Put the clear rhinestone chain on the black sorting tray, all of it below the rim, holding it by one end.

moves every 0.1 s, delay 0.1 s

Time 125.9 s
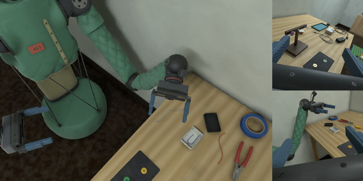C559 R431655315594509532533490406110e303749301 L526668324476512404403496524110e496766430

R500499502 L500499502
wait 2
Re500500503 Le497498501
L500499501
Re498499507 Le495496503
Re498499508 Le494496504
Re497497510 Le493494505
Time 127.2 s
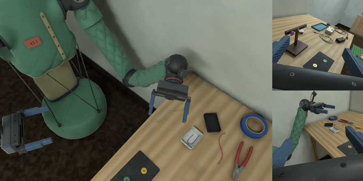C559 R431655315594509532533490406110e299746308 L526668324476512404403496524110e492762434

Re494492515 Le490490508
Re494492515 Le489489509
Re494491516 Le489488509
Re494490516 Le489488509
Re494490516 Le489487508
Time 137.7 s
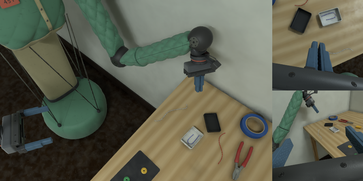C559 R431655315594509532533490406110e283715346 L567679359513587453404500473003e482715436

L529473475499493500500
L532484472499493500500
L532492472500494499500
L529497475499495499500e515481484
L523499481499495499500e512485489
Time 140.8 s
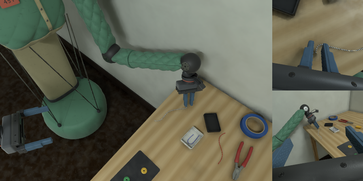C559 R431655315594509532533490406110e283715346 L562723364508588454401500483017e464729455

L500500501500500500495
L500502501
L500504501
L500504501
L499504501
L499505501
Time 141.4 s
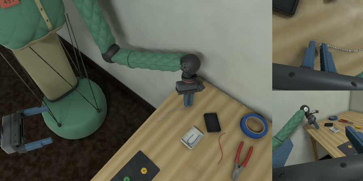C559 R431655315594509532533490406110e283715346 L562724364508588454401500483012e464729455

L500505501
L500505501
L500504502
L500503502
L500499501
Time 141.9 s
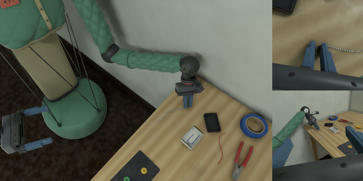C559 R431655315594509532533490406110e283715346 L561727364508588454401500483012e463729456

hold
hold
hold
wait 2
L500499503
L500499504500501500494
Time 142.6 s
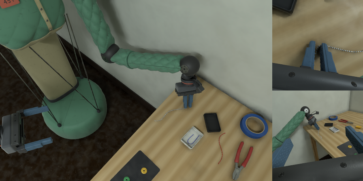C559 R431655315594509532533490406110e283715346 L561727364508588454401500483012e463729456

hold
hold
hold
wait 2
L500493501500499500500
L500486501
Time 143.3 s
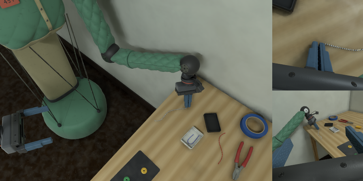C559 R431655315594509532533490406110e283715346 L561726365508588454401500484003e463729456

L500474501499499500500
L501464501499498500500
L501452501e517490485
L501446501500498500500e521488483
L502443500500497500500e523486480
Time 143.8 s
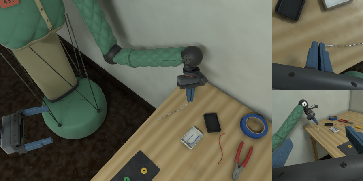C559 R431655315594509532533490406110e283715346 L562710365509588453402500481003e466727452

L504444497499496500500e524484476
L509443493499496500500e527479473
L513444489499497500500e530475470
L519451483499497500500e531472469
L524459479499496500500e531472470
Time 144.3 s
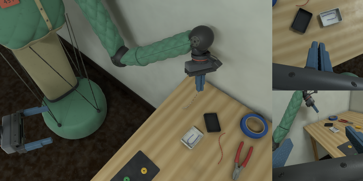C559 R431655315594509532533490406110e283715346 L566681361512587453403500475003e479718439

L529470474499496500500e528472473
L531481472499497500500e524474477
L530491472499497499500
L528496475499497499500
L522499480
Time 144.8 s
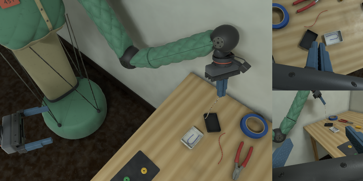C559 R431655315594509532533490406110e283715346 L581671346515587453405500469003e492705426

L518499485499498499500
L512500490
L507499495
L503499499500499500500
hold
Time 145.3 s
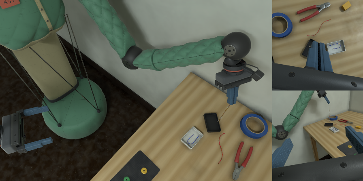C559 R431655315594509532533490406110e283715346 L588671339516587453406500467003e495699422

L500499501
hold
hold
hold
hold
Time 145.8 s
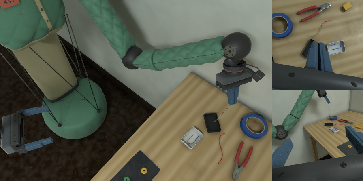C559 R431655315594509532533490406110e283715346 L588671339517587453406500466003e495699421

hold
hold
hold
hold
hold
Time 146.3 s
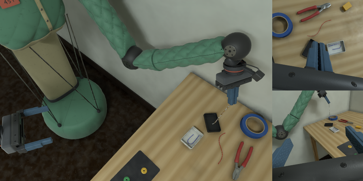C559 R431655315594509532533490406110e283715346 L588671339517587453406500466003e495699421

hold
hold
hold
hold
hold
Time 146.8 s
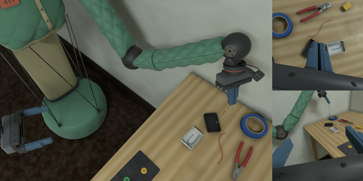C559 R431655315594509532533490406110e283715346 L588671339517587453406500466003e495699421

hold
hold
hold
hold
hold
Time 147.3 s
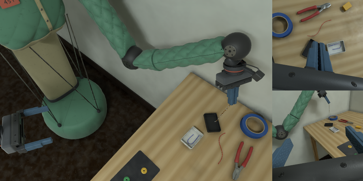C559 R431655315594509532533490406110e283715346 L588671339517587453406500466003e495699421

hold
hold
hold
hold
hold
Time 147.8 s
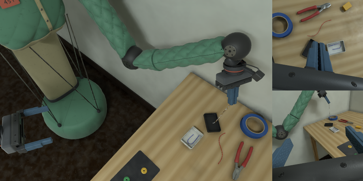C559 R431655315594509532533490406110e283715346 L588671339517587453406500466003e495699421

hold
hold
hold
hold
hold
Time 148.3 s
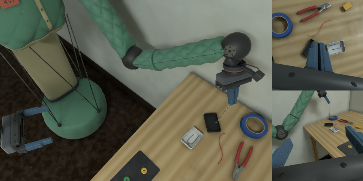C559 R431655315594509532533490406110e283715346 L588671339517587453406500466003e495699421

hold
hold
hold
hold
hold
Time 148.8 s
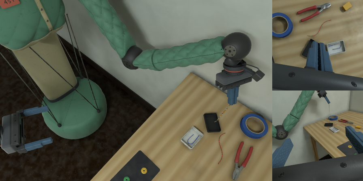C559 R431655315594509532533490406110e283715346 L588671339517587453406500466003e495699421

hold
hold
hold
hold
hold
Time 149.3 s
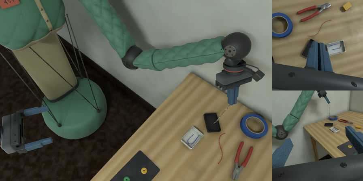C559 R431655315594509532533490406110e283715346 L588671339517587453406500466003e495699421

hold
hold
hold
hold
hold
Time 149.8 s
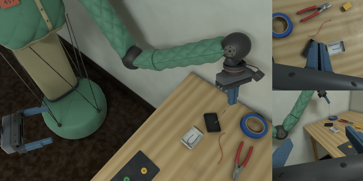C559 R431655315594509532533490406110e283715346 L588671339517587453406500466003e495699421

hold
hold
hold
hold
hold
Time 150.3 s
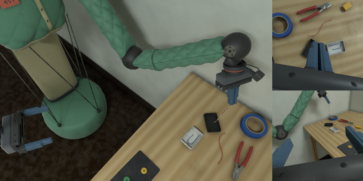C559 R431655315594509532533490406110e283715346 L588671339517587453406500466003e495699421

L500505502
L499513501e498505505
L498522501e494509508
L497526501499500500500e491511508
L492525504
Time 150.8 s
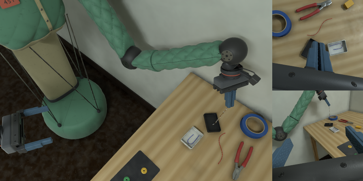C559 R431655315594509532533490406110e283715346 L587678339517587453406500466003e494702423

L488525509
L491522516
L496523520
L502523522
L505523521
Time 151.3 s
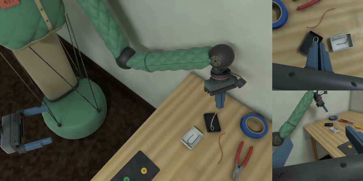C559 R431655315594509532533490406110e283715346 L584690345517586452406500466003e487710430

L510523516e502506515
L515522509
L515522498
L512523488
L507523481
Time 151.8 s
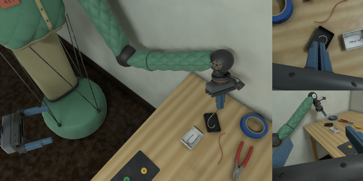C559 R431655315594509532533490406110e283715346 L590704348516586452406499466003e486713435

L504522480
L500521480
L497521482
L491522490
L487522499
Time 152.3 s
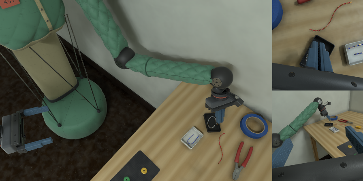C559 R431655315594509532533490406110e283715346 L590716338517586452406500466003e483713432

L490521508e491509510
L496517513
L500513514
L501508509499501500500
hold
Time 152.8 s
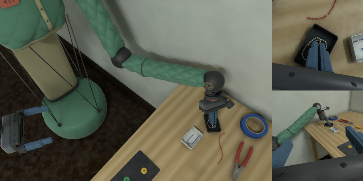C559 R431655315594509532533490406110e283715346 L587725342517586452406500467003e479717436

L501500502
hold
hold
L500498501500500500511
hold
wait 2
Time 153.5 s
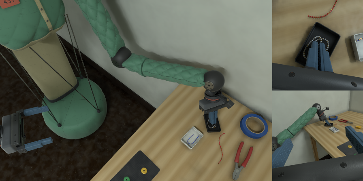C559 R431655315594509532533490406110e283715346 L588725343516586452406500467014e479717437

L500498501
L500491501
L500481502500500500531
L499467503
L498459506
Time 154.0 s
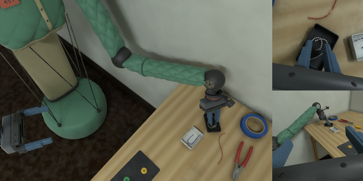C559 R431655315594509532533490406110e283715346 L588722343517586452406500467035e480716436

L497455508e512491495
L497456510e513492497
L497466510
L498477508
L499489505
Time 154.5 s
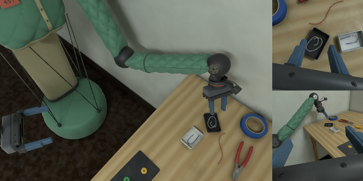C559 R431655315594509532533490406110e283715346 L586701347517586452406500467045e485713434

hold
hold
hold
hold
hold
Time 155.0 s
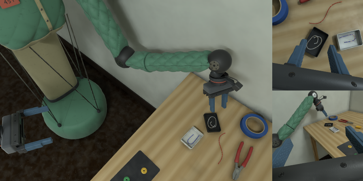C559 R431655315594509532533490406110e283715346 L586699347516586452406500467045e485713434

hold
hold
hold
hold
hold
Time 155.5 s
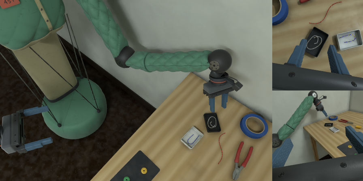C559 R431655315594509532533490406110e283715346 L586699347516586452406500467045e485713434

done
